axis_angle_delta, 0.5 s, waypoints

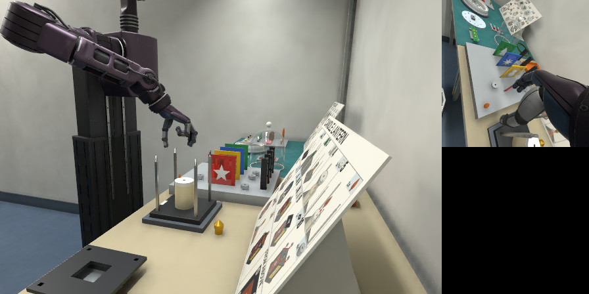R 386 -130 131, 0 0 -100, 58 82 0, 58, tips 13 4 104, 20 75 105, 5 75 105, -9 33 56, -18 33 50. Base. Camera 920 -757 287, -51 83 -20, 85 53 2

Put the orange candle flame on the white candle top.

position: -0.9 1.0 -7.5; rotation: 0.03 0.11 -0.99 4.7; thumb: 0.0 0.0 0.0; index: 0.0 0.0 0.0; middle: 0.0 0.1 0.0; ring: 0.0 0.0 0.0; little: 0.0 0.0 -0.1
base: 0.0 0.0 0.0
